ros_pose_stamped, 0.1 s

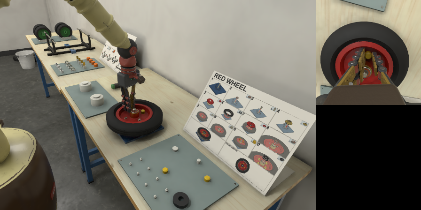R 513 306 71, 0 0 -100, 78 63 0, 18. Base. Camera 461 -579 612, 18 84 -52, 98 -19 3
pose: {position: {x: 0.5130, y: 0.3057, z: 0.0710}, orientation: {x: -0.433, y: -0.902, z: -0.001, w: 0.001}}
gripper: {position: 0.0185}
base: {forward: 0.0000, left: 0.0000, turn_left: 0.000}

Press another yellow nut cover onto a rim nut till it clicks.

pose: {position: {x: 0.5117, y: 0.3051, z: 0.0636}, orientation: {x: -0.433, y: -0.902, z: -0.002, w: 0.002}}
gripper: {position: 0.0107}
base: {forward: 0.0002, left: 0.0000, turn_left: 0.000}
